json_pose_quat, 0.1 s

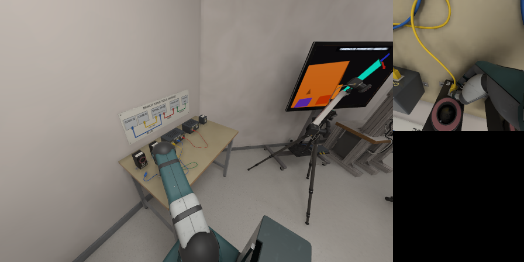R 730 -362 40, 84 -53 -7, 1 14 -99, 0, tips 15 36 124, 16 57 126, 7 45 63. Base. Head -53 34. Camera -7 101 826, 50 -67 -56, -80 -60 0
{"arm": {"position": [0.730, -0.362, 0.040], "rotation": [0.365, -0.313, 0.660, -0.577], "gripper": 0.000, "thumb": [0.015, 0.036, 0.124], "index": [0.016, 0.057, 0.126], "middle": [0.007, 0.045, 0.063]}, "base": [0.000, 0.000, 0.000], "head": [-0.931, 0.591]}

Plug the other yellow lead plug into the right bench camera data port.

{"arm": {"position": [0.728, -0.362, 0.040], "thumb": [0.018, 0.067, 0.109], "index": [0.023, 0.024, 0.108], "middle": [0.006, 0.045, 0.064]}}
